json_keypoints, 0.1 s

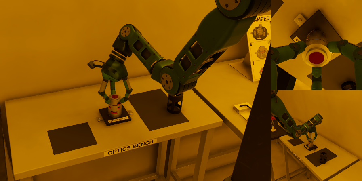R 495 92 937, -1 1 -100, 17 -99 -1, 43, tips 0 -29 153, 25 15 152, -27 16 152. Camera -366 560 1601, 70 -46 -54, -53 -85 4
{"arm": {"points": [496.5, 91.3, 1056.7, 490.0, 123.5, 937.0, 500.9, 61.1, 936.4], "thumb": [0.0, -29.3, 152.5], "index": [25.1, 14.5, 152.0], "middle": [-27.4, 15.8, 152.4]}}

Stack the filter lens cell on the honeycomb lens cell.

{"arm": {"points": [495.7, 90.8, 1054.0, 490.6, 115.7, 934.2, 498.9, 67.7, 933.8], "thumb": [0.0, -11.3, 145.6], "index": [6.1, 3.5, 143.0], "middle": [-7.4, -0.2, 142.4]}}
